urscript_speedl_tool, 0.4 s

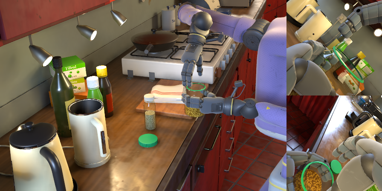R 155 465 1130, 1 100 0, -56 0 -83, 83, tips 17 -10 104, 26 90 107, 7 90 107. L 157 536 1136, -57 -1 82, 82 0 57, 71, tips 17 5 105, 26 -82 107, 7 -82 107. Camera 666, -2 42 91, 100 5 0

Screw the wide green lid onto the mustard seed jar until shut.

speedl(in_tool([-0.085, 0.165, -0.040, 0.00, 0.01, 0.76]), a=5) # right
rq_move(2) # right
set_thumb([0.000, 0.003, 0.001]) # right
set_index([0.000, 0.000, 0.000]) # right
set_middle([0.000, 0.000, 0.000]) # right
speedl(in_tool([0.000, 0.000, 0.000, 0.00, 0.00, 0.00]), a=5) # left
rq_move(81) # left
set_thumb([-0.002, 0.003, 0.000]) # left
set_index([0.000, 0.000, 0.000]) # left
set_middle([0.000, 0.000, 0.000]) # left
